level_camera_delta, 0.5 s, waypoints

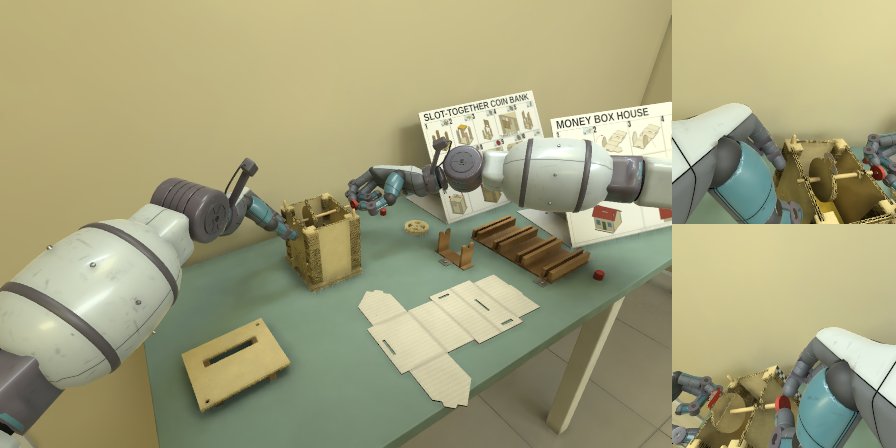R 18 392 745, -79 42 -45, -50 0 87, 7, tips 24 37 133, 27 75 135, 8 55 84. L -132 383 658, 61 71 35, 49 0 -87, 29, tips 21 -24 153, 22 -92 155, 9 -54 93. Base. Camera 517, -3 51 86, 100 6 0

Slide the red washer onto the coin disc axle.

R493499498496503505496t501502500i500498499m500500500 L500500500500500500501t500500500i499501500m500500499 B500500500
